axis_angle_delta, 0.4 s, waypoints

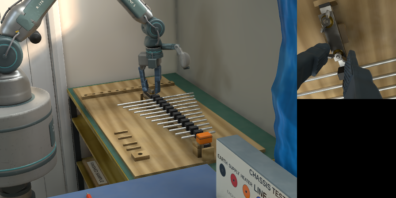R 581 56 95, 0 0 -100, 90 -43 0, 30. Base. Camera 177 -1748 707, 19 92 -33, 97 -22 -5

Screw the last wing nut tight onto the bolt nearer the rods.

position: -0.9 -0.8 0.0; rotation: 0.00 0.00 -1.00 44.3; gripper: 2.1
base: 0.0 0.0 0.0
